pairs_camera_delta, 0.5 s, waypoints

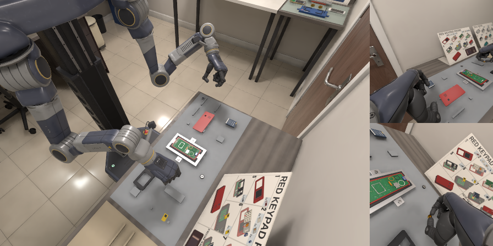R -63 198 699, -1 63 78, 94 27 -20, 1, tips 18 34 106, 19 56 108, 6 44 67, -10 40 59, -21 40 53. L 122 -173 847, -23 87 43, -67 -46 58, 27, tips 16 -18 107, 16 -76 107, 6 -43 74, -10 -41 66, -21 -40 60. Base. Camera 736, -2 -57 -82

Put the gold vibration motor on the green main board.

R: position x=+66 y=-79 z=+56 rotation rx=+0.3 ry=+0.3 rz=-0.2 grip=-1 thumb thumb_x=+0 thumb_y=+3 thumb_z=-2 index index_x=+0 index_y=-4 index_z=-3 middle middle_x=+0 middle_y=+1 middle_z=-2 ring ring_x=+0 ring_y=+2 ring_z=-2 little little_x=+0 little_y=+1 little_z=-1 | L: position x=+0 y=+0 z=+0 grip=+1 thumb thumb_x=+0 thumb_y=+0 thumb_z=+0 index index_x=+0 index_y=+0 index_z=+0 middle middle_x=+0 middle_y=+0 middle_z=+0 little little_x=+0 little_y=+0 little_z=-1 | base forward=+0 left=+0 turn_left=+0.0
